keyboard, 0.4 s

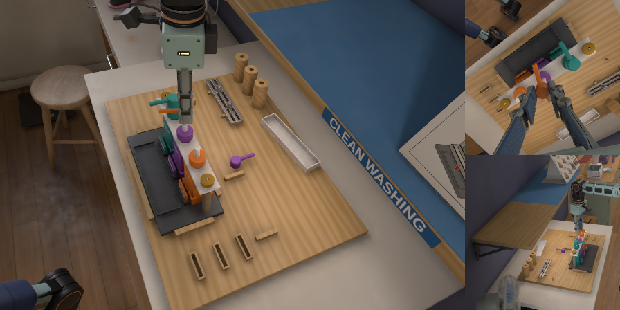R -53 449 468, -1 100 0, -9 0 100, 25. Base. Camera 671, 6 78 62, 100 -8 0

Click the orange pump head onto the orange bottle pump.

> d21 f10 s51 q16 x9
